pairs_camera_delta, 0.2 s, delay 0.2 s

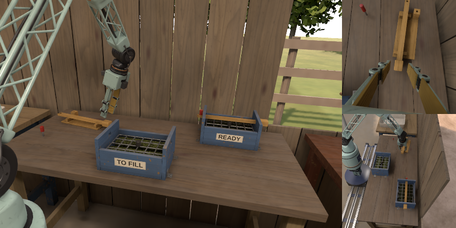R -347 -16 1273, -34 83 44, 34 -33 88, 60. Base. Camera 580, 4 -93 -37

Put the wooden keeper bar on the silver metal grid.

position x=-6 y=+2 z=+4 rotation rx=+1.0 ry=-0.3 rz=+1.2 | base forward=+0 left=+0 turn_left=+0.0
